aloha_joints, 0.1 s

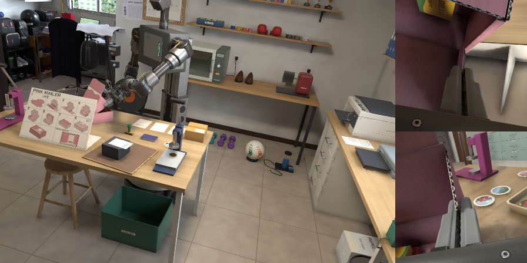R joints -7 24 -50 104 54 -4 14, 478 -229 129, 100 -3 -2, -3 -100 -2, 3. L joints 56 4 -106 102 -26 -99 134, 483 -22 129, 86 0 -52, -2 100 -3, 3. Torso joints 825. Base. Camera 1415 1768 914, -66 -63 -42, -73 68 13
[0.972, 0.074, -1.856, 1.772, -0.446, -1.736, 2.333, 0.02, -0.116, 0.420, -0.865, 1.815, 0.935, -0.071, 0.246, 0.02, 0.825, 0.000, 0.000, 0.000]

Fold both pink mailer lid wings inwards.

[0.959, 0.084, -1.826, 1.775, -0.446, -1.735, 2.307, 0.04, -0.118, 0.400, -0.863, 1.833, 0.944, -0.105, 0.225, 0.04, 0.825, 0.000, 0.000, 0.000]
